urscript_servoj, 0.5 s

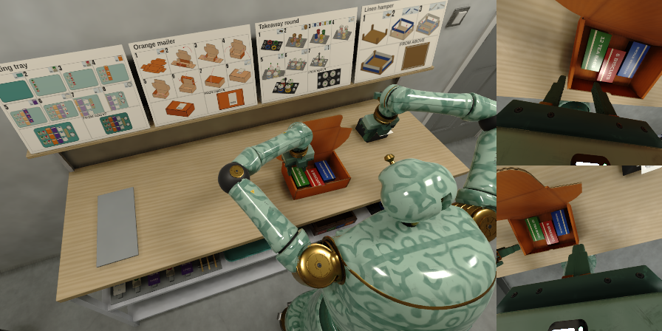R joints 145 35 -106 105 146 -103 98, 504 -145 275, 17 0 -98, 1 -100 0, 0. L joints 123 33 -103 103 134 -94 96, 515 112 144, 0 -10 -100, 1 -100 10, 50. Torso joints 199. Base. Camera -61 456 1007, 59 -15 -79, -25 -97 -1
servoj([2.5369, 0.6105, -1.8585, 1.8396, 2.5537, -1.7963, 1.7022]) # right
rq_move(255) # right
servoj([2.1387, 0.5743, -1.7896, 1.7987, 2.3384, -1.6452, 1.6802]) # left
rq_move(139) # left
set_torso([0.199])
set_base([0.000, 0.000, 0.0000])

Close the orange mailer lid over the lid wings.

servoj([2.4941, 0.3345, -1.8165, 1.3854, 2.5545, -1.8630, 1.5804]) # right
rq_move(254) # right
servoj([2.1630, 0.8544, -1.7378, 1.6799, 2.4897, -1.7970, 1.3807]) # left
set_base([0.000, 0.000, -0.0002])
